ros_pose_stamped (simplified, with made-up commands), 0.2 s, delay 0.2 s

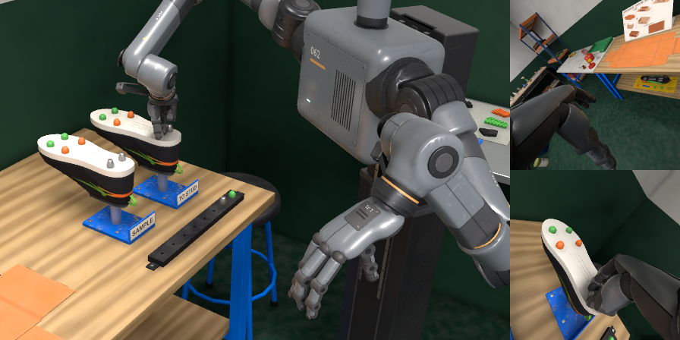R 351 -414 196, 2 0 -100, -48 -88 -1, 9, tips 16 33 124, 24 58 125, 6 59 124, -13 41 60. L 413 473 382, 0 0 -100, -100 0 0, 96, tips 17 13 122, 29 -106 123, 6 -107 125, -18 -107 121. Base. Camera 880 1077 978, -42 -77 -49, -89 45 5
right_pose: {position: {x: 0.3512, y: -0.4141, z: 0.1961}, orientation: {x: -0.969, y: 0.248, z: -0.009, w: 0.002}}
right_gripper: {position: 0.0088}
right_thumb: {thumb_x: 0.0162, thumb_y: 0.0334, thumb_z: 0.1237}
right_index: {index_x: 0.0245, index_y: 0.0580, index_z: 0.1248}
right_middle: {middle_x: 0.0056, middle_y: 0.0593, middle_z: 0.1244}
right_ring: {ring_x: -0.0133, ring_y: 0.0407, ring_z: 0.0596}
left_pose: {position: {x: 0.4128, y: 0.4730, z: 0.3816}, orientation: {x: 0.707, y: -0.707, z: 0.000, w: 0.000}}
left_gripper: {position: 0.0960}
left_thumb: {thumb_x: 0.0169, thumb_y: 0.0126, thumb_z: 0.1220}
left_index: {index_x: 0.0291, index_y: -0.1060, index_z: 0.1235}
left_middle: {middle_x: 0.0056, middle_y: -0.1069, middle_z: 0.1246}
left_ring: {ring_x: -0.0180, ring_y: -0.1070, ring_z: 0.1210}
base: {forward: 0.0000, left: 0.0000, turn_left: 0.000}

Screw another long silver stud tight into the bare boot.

right_pose: {position: {x: 0.3483, y: -0.4157, z: 0.1940}, orientation: {x: -0.740, y: 0.673, z: -0.006, w: 0.003}}
right_gripper: {position: 0.0000}
right_thumb: {thumb_x: 0.0177, thumb_y: 0.0464, thumb_z: 0.1201}
right_index: {index_x: 0.0245, index_y: 0.0520, index_z: 0.1229}
right_middle: {middle_x: 0.0056, middle_y: 0.0525, middle_z: 0.1217}
right_ring: {ring_x: -0.0134, ring_y: 0.0422, ring_z: 0.0564}
left_pose: {position: {x: 0.4128, y: 0.4722, z: 0.3822}, orientation: {x: 0.707, y: -0.707, z: 0.000, w: 0.000}}
base: {forward: 0.0000, left: 0.0000, turn_left: -0.001}
